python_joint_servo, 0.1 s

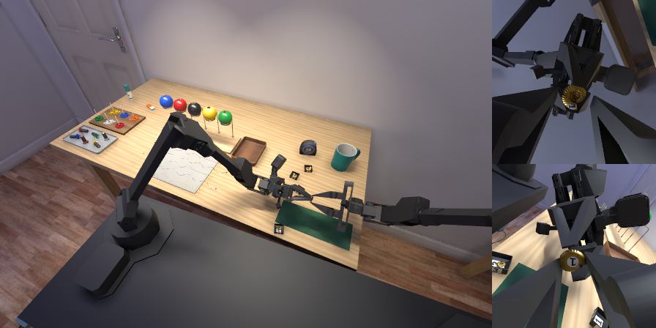R joints 43 26 121 125 58 -17, 320 -30 117, 4 98 -18, 72 10 68, 20. L joints 46 40 110 131 76 -111, 321 -12 120, -5 -99 12, 69 -12 -71, 28. Camera -132 29 707, 64 25 -73, 36 -93 0
right.servo_j([0.759, 0.447, 2.114, 2.187, 1.004, -0.298])
right.gripper.move(0.020)
left.servo_j([0.800, 0.691, 1.914, 2.293, 1.325, -1.942])
left.gripper.move(0.028)

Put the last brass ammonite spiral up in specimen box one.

right.gripper.move(0.017)
left.servo_j([0.810, 0.682, 1.924, 2.307, 1.315, -1.949])
